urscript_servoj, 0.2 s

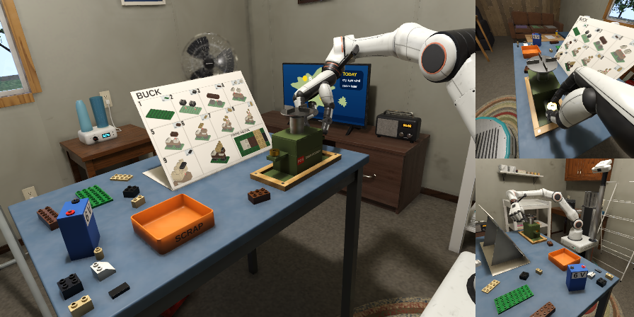R joints 28 35 60 -3 128 -113, 604 -110 97, -38 30 -87, 61 79 1, 9, tips 22 45 176, 22 87 178, 9 64 89, -14 60 80, -31 59 72. Torso joints 251. Base. Camera 57 679 398, 71 -60 -37, -67 -74 -9
servoj([0.4879, 0.6194, 1.0483, -0.0496, 2.2325, -1.9781])
rq_move(238)
set_thumb([0.022, 0.045, 0.176])
set_index([0.022, 0.087, 0.178])
set_middle([0.009, 0.064, 0.089])
set_ring([-0.014, 0.060, 0.080])
set_little([-0.031, 0.059, 0.072])
set_torso([0.251])
set_base([0.000, 0.000, 0.0000])

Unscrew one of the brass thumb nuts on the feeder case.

servoj([0.4969, 0.5925, 1.0915, -0.0084, 2.1765, -1.9282])
rq_move(255)
set_thumb([0.022, 0.049, 0.175])
set_index([0.022, 0.083, 0.177])
set_base([0.000, 0.000, 0.0005])
